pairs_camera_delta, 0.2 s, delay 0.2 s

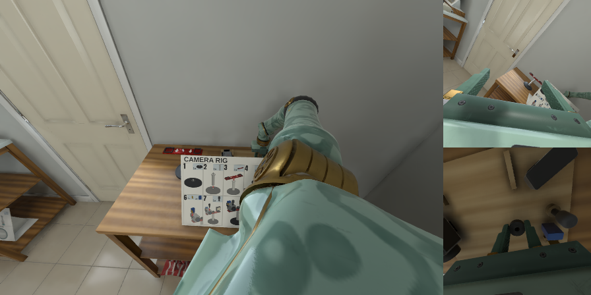R 219 69 863, 0 78 62, 100 3 -3, 30. L -415 333 67, -27 -54 80, 86 -50 -5, 110. Base. Head -63 38. Camera 647, 0 -79 -62

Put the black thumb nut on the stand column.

R: position x=-49 y=-49 z=-46 rotation rx=-0.3 ry=-5.1 rz=-4.2 grip=-10 | L: position x=+0 y=+0 z=+0 | base forward=+0 left=+0 turn_left=+0.0 | head pan=+0.1 tilt=+0.0
